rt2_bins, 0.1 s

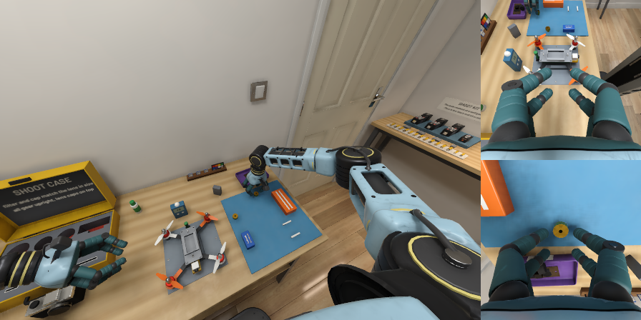R 537 -303 837, 7 0 -100, 2 100 1, 35, tips 19 -25 131, 19 26 131, -19 26 131, -19 -26 131. L 394 193 989, -2 -78 -62, -100 2 0, 26, tips 19 21 131, 19 -21 131, -19 -21 131, -19 21 131. Base. Camera 130 -35 1456, 67 -32 -67, -42 -91 0

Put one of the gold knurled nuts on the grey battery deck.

0 128 128 126 128 128 128 206 128 128 128 128 128 128 128 128 128 128 128 128 128 128 128 128 128 128 197 128 128 128 128 128 128 128 128 128 128 128 128 128 128 128
